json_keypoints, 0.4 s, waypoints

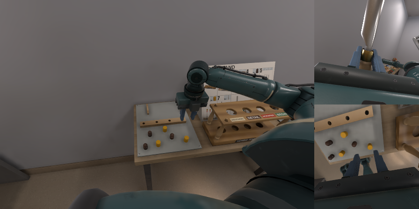R 393 -310 116, 1 0 -100, -29 -96 -1, 36. L 336 342 506, 46 -83 32, -87 -48 1, 26. Base. Head -25 42. Camera 105 -35 525, 67 -31 -67, -42 -91 0
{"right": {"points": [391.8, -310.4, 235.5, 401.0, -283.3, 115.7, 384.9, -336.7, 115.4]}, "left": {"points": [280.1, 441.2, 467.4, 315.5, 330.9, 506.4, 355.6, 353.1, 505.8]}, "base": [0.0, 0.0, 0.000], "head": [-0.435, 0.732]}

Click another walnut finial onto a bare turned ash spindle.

{"right": {"points": [407.8, -258.2, 140.5, 417.3, -230.8, 20.8, 401.4, -284.2, 20.2]}, "left": {"points": [280.0, 440.7, 468.3, 326.6, 336.7, 507.2, 344.2, 346.5, 507.0]}, "base": [-0.2, 0.0, 0.000]}
